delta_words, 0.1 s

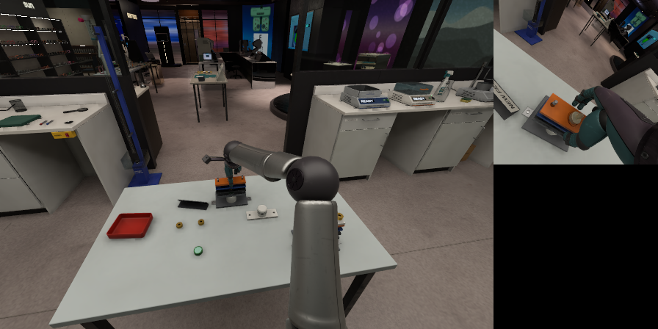R -74 542 709, 0 100 0, -16 0 99, 55, tips 15 12 124, 24 82 125, 6 82 125, -10 41 66, -21 39 59. Base. Camera 672, 0 54 84, 100 0 0

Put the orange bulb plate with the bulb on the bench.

R down 1 close 1t500502500i500498500m500499500r500500500l500500500 B500500500
